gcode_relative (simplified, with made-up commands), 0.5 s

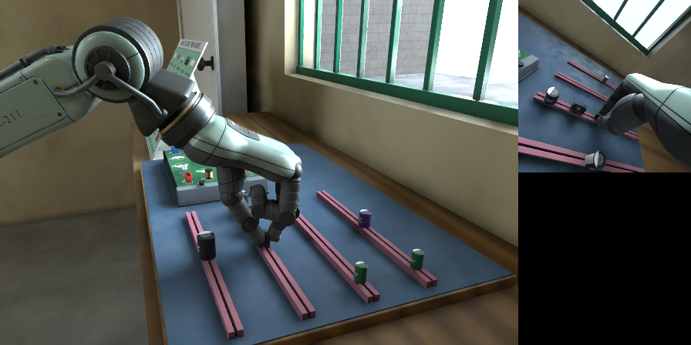R 639 -102 49, 9 1 -100, 99 -5 9, 0, tips 20 46 148, 22 67 150, 8 52 80, -13 49 71. Base. Camera 551 -527 291, 18 92 -35, 98 -19 -2

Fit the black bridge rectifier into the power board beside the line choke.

G91 G1 X-7.9 Y34.6 Z45.0 A0.2 B-0.3 C0.2 S0.1
M100 (middle) 0.0 0.5 -1.0
M100 (ring) 0.0 0.6 -1.1
